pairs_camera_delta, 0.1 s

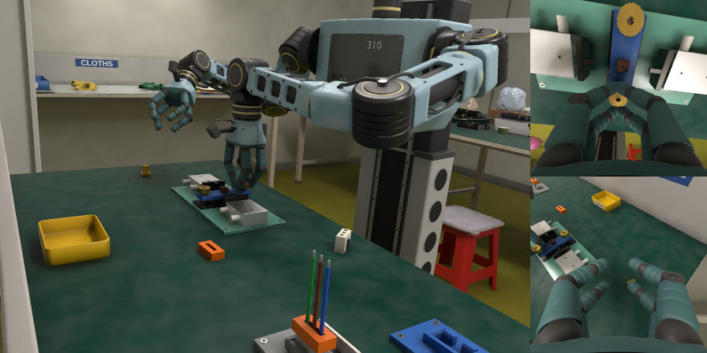R -245 -135 1112, -23 76 -60, -97 -13 22, 25, tips 19 -21 131, 19 21 131, -19 21 131, -19 -21 131. L -46 11 964, -6 96 26, -61 -24 76, 0, tips 19 2 130, 19 -7 132, -19 -4 130, -19 3 130. Base. Camera 319, 6 -96 -27

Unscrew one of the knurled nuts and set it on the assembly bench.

R: position x=+0 y=+0 z=+0 rotation rx=+0.1 ry=+0.0 rz=+0.1 grip=+1 thumb thumb_x=+0 thumb_y=+0 thumb_z=+0 index index_x=+0 index_y=+0 index_z=+0 middle middle_x=+0 middle_y=+0 middle_z=+0 ring ring_x=+0 ring_y=+0 ring_z=+0 | L: position x=+0 y=+0 z=+0 rotation rx=+2.4 ry=-36.3 rz=-10.1 thumb thumb_x=-1 thumb_y=-14 thumb_z=-8 index index_x=+0 index_y=+25 index_z=-15 middle middle_x=+0 middle_y=+22 middle_z=-13 ring ring_x=+0 ring_y=-21 ring_z=-13 | base forward=+0 left=+0 turn_left=+0.0
